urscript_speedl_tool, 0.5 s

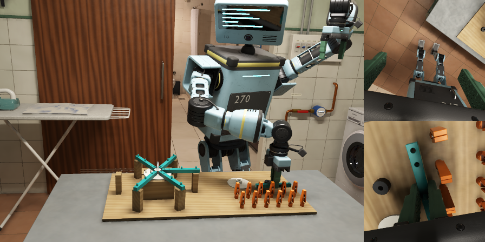R 370 533 1068, 0 100 0, 14 0 -99, 13. L 639 72 1355, 0 100 0, -88 0 -48, 110. Base. Camera 1445, 1 27 96, 100 -4 0

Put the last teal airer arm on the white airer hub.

speedl(in_tool([-0.098, -0.006, -0.107, 0.00, 0.00, 0.00]), a=5) # right
rq_move(255) # right
speedl(in_tool([0.000, 0.000, 0.000, 0.00, 0.00, 0.00]), a=5) # left
rq_move(0) # left
set_base([0.000, 0.000, 0.000])
